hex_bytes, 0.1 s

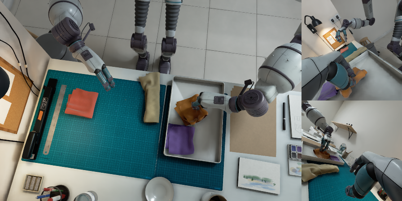R -182 895 358, 30 87 -40, 52 -50 -69, 50, tips 21 23 153, 30 93 155, 6 93 155. L 233 982 277, -24 97 3, 96 24 -15, 0, tips 21 -46 154, 29 -66 155, 6 -64 155. Base. Camera 1038, 1 96 29, 100 -1 0

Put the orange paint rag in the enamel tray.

80080080080080080093A80080080080080080080080080082C8277F8817818824FFF800800800800800800800800800800800800
